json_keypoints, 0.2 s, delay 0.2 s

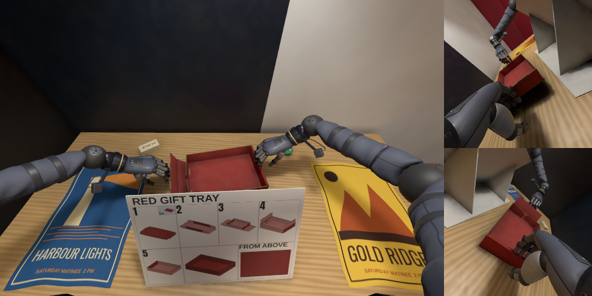R 544 -176 866, -2 19 -98, -17 97 19, 32, tips 16 23 124, 21 70 126, 4 70 125, -12 70 121, -27 72 109. L 471 239 859, 5 -25 -97, -18 95 -26, 43, tips 15 -18 124, 21 -76 125, 4 -75 125, -12 -76 121, -27 -78 110. Base. Head 0 49. Camera 126 0 1441, 66 0 -75, 0 -100 0
{"right": {"points": [546.7, -198.5, 984.1, 548.5, -200.9, 861.4, 539.6, -151.0, 871.2], "thumb": [15.5, 23.3, 124.5], "index": [21.1, 70.2, 125.7], "middle": [3.9, 69.7, 125.4], "ring": [-12.3, 70.0, 121.3], "little": [-27.3, 72.4, 109.5]}, "left": {"points": [465.4, 269.3, 975.4, 465.6, 268.7, 851.3, 476.7, 209.1, 867.5], "thumb": [14.9, -17.8, 124.0], "index": [20.6, -75.7, 125.4], "middle": [3.9, -75.3, 124.9], "ring": [-12.0, -75.9, 121.2], "little": [-27.0, -77.8, 109.6]}, "base": [0.0, 0.0, 0.000], "head": [-0.001, 0.852]}

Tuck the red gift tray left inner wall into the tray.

{"right": {"points": [547.5, -197.8, 975.8, 548.6, -203.0, 853.0, 539.6, -151.1, 862.3], "thumb": [15.4, 23.4, 124.5], "index": [21.1, 70.1, 125.8], "middle": [3.7, 74.2, 127.4], "ring": [-12.2, 69.8, 121.3], "little": [-27.4, 72.5, 109.5]}, "left": {"points": [472.6, 241.1, 989.6, 472.5, 240.4, 865.6, 483.6, 181.0, 881.7], "thumb": [15.0, -17.9, 124.0], "index": [20.4, -75.7, 125.6], "middle": [4.6, -76.4, 125.9], "ring": [-11.9, -76.0, 121.2], "little": [-27.2, -77.0, 109.4]}, "base": [-0.1, 0.0, 0.000], "head": [-0.001, 0.855]}
